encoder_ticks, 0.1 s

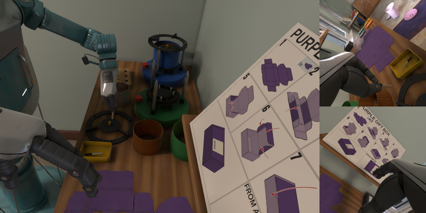R joints 105 77 -64 106 -105 75 -151, 523 -408 445, 29 0 -96, 96 0 29, 96, tips 15 -12 123, 21 106 124, 4 106 125. L joints 59 32 -53 114 62 -76 -14, 463 62 173, 18 6 -98, -24 97 2, 0, tips 15 -39 124, 16 -56 126, 6 -45 65. Torso joints 305. Base. Camera 654 -555 710, -3 78 -63, 99 12 10
3246,2923,1322,3258,856,2897,331,96,15,-12,123,21,106,124,4,106,125,2717,2413,1443,3341,2749,1181,1883,0,15,-39,124,16,-56,126,6,-45,65,305,0,0,2048

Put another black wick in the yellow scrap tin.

3246,2924,1322,3258,856,2896,331,96,15,-12,123,21,106,124,4,106,125,2701,2343,1396,3349,2683,1176,1945,0,16,-45,122,17,-51,123,6,-44,65,305,0,0,2048
